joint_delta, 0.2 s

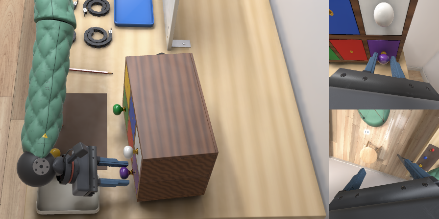R joints 107 27 -85 122 -71 93 -84, 541 48 400, 0 0 -100, 0 100 0, 110. L joints 83 38 -110 77 21 -93 -74, 985 463 73, 45 84 -31, 83 -52 -20, 36. Torso joints 678. Camera 1497 42 1222, -42 43 -80, 61 79 10

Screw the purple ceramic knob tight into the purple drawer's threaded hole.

R501500501499501501500500 L461510566502455488762500 T499
